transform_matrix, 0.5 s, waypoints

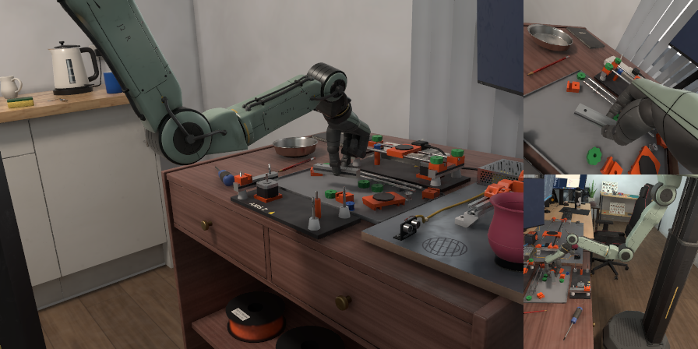R 675 59 66, -3 13 -99, 97 24 0, 5, tips 19 39 149, 22 71 150, 8 54 76, -13 52 67. Base. Camera -92 -809 412, 50 81 -30, 84 -54 -6
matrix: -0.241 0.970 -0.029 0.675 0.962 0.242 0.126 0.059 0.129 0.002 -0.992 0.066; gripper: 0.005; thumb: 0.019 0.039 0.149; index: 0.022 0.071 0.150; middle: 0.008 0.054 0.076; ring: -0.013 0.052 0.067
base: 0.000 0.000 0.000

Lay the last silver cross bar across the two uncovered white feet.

matrix: 0.173 0.985 0.017 0.632 0.976 -0.174 0.130 0.024 0.130 -0.006 -0.991 0.093; gripper: 0.000; thumb: 0.023 0.061 0.142; index: 0.025 0.049 0.142; middle: 0.008 0.054 0.075; ring: -0.013 0.052 0.068
